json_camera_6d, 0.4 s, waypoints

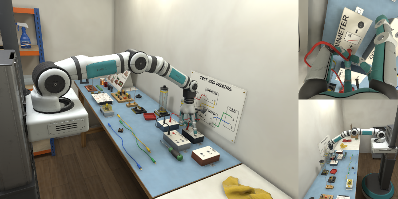R 237 158 1279, 1 95 32, -100 -1 7, 5, tips 0 -11 134, 96 -31 142, 9 8 134, -6 6 133, -98 -32 141. Base. Camera 665, 7 -93 -36
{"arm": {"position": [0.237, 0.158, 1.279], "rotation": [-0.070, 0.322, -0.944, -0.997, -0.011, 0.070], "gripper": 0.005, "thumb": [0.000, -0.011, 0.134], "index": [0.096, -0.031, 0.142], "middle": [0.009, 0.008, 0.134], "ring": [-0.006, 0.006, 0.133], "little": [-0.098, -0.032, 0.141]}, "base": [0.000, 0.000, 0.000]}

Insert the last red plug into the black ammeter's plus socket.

{"arm": {"position": [0.233, 0.177, 1.283], "rotation": [-0.069, 0.319, -0.945, -0.998, -0.017, 0.068], "gripper": 0.000, "thumb": [0.000, 0.005, 0.120], "index": [0.091, -0.030, 0.144], "middle": [-0.003, -0.004, 0.121], "ring": [0.003, -0.005, 0.121], "little": [-0.094, -0.031, 0.144]}, "base": [0.000, 0.000, 0.000]}
